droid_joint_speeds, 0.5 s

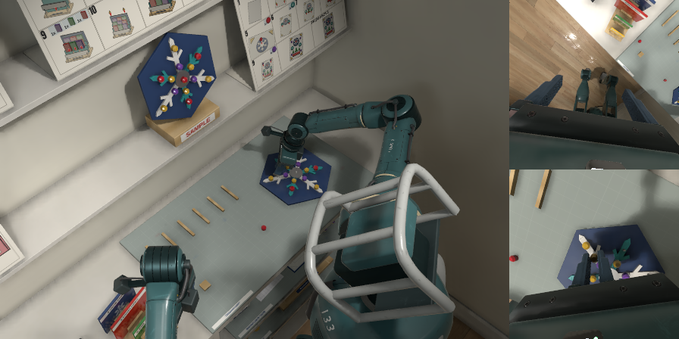R joints 36 98 -65 95 100 -46 -15, 359 -564 64, 27 4 -96, 17 -99 0, 14. L joints 112 32 -77 99 -67 110 -107, 401 115 388, 0 0 -100, 0 -100 0, 110. Torso joints 365. Base. Camera 139 481 1354, 18 -61 -77, -96 -27 -1

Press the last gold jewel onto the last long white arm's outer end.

[0.02, 0.06, -0.23, -0.57, 0.62, 0.01, -0.67, 1.00, 0.00, 0.00, 0.00, 0.00, 0.00, 0.00, 0.00, 0.00, 0.000, 0.000, 0.000, 0.000]
